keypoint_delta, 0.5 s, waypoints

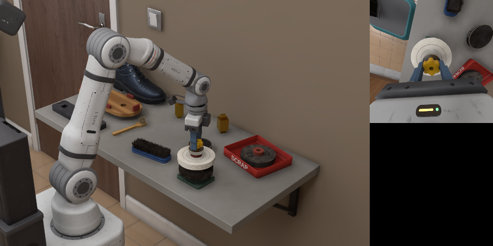R 47 1022 1716, 0 100 0, 30 0 95, 40. Base. Camera 1169, 0 48 88, 100 -1 0

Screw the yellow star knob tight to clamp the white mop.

R500500498469499548530499452
